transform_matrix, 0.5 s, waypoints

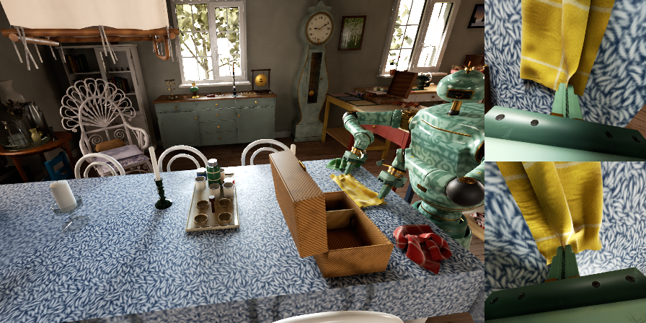R 485 -160 34, 30 3 -96, 95 8 30, 2. L 444 84 37, 30 2 -95, -95 -8 -30, 2. Base. Camera 1157 922 683, -6 -90 -44, -100 9 -3
right matrix: -0.085 0.952 0.295 0.485 0.996 0.081 0.027 -0.160 0.002 0.297 -0.955 0.034; gripper: 0.002
left matrix: 0.083 -0.950 0.300 0.444 -0.997 -0.082 0.018 0.084 0.007 -0.301 -0.954 0.037; gripper: 0.002
base: 0.000 0.000 0.000

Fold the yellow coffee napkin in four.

right matrix: -0.084 0.947 0.309 0.482 0.996 0.078 0.030 -0.160 0.004 0.311 -0.950 0.027; gripper: 0.005
left matrix: 0.083 -0.945 0.317 0.439 -0.997 -0.081 0.019 0.084 0.007 -0.317 -0.948 0.029; gripper: 0.000
